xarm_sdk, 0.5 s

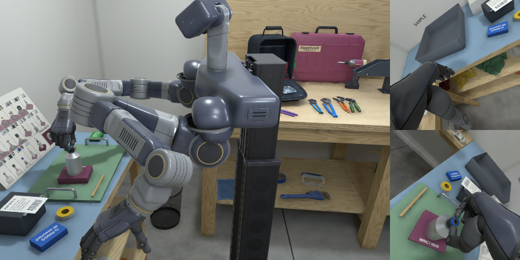R 549 -151 139, 0 1 -100, 8 100 1, 9, tips 18 30 107, 18 63 108, 7 44 74, -10 41 65, -21 39 59. L 296 407 183, 0 0 -100, -100 0 0, 96, tips 15 12 123, 21 -106 124, 4 -106 125, -13 -107 122, -28 -104 102. Base. Camera 180 924 699, -8 -90 -42, -100 9 1
right.set_servo_cartesian([549.5, -151.1, 139.3, 179.4, 0.0, 175.4])
right.set_gripper_position(76)
right.move_thumb(17.7, 29.9, 106.9)
right.move_index(18.1, 63.1, 108.0)
right.move_middle(6.5, 43.9, 74.0)
right.move_ring(-9.6, 40.5, 65.5)
right.move_little(-21.4, 39.4, 59.3)
left.set_servo_cartesian([295.9, 406.8, 182.7, 179.9, 0.1, -90.0])
left.set_gripper_position(850)
left.move_thumb(15.1, 12.0, 123.1)
left.move_index(21.1, -105.7, 124.2)
left.move_middle(4.0, -106.2, 125.3)
left.move_ring(-12.5, -106.9, 121.5)
left.move_little(-28.1, -104.4, 102.2)
base.move(0.0, 0.0, 0.0)

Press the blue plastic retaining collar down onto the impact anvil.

right.set_servo_cartesian([549.5, -150.7, 141.2, 179.3, 0.0, 175.4])
right.set_gripper_position(30)
right.move_thumb(17.6, 33.7, 103.6)
right.move_index(18.9, 56.7, 105.1)
right.move_middle(6.6, 43.9, 71.5)
right.move_ring(-9.6, 40.5, 63.0)
right.move_little(-21.4, 39.4, 57.3)
left.set_servo_cartesian([296.0, 406.7, 182.6, 179.9, 0.1, -90.0])
